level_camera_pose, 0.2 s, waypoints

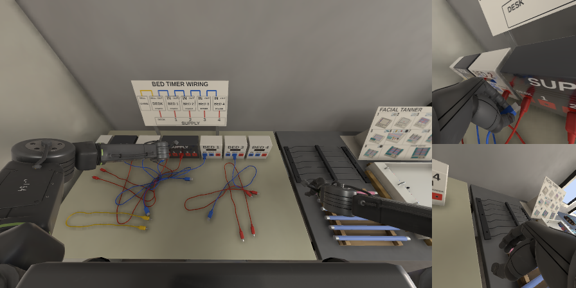R 379 572 228, -10 99 10, 71 0 71, 27, tips 13 19 104, 17 59 105, 3 59 105, -11 59 102, -23 62 91. L -281 632 427, 8 99 11, 82 -1 -57, 10, tips 14 -28 104, 14 -50 106, 3 -49 105, -10 -50 101, -24 -44 92. Base. Head 0 50. Camera 705, 0 77 64, 100 0 0
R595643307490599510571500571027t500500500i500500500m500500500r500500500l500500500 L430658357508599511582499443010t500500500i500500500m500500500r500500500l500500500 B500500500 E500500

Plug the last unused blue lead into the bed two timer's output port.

R595643307490599510571500571028i500501500l500499500 L409663350501599514599500490000t502473488i503519492m501508496
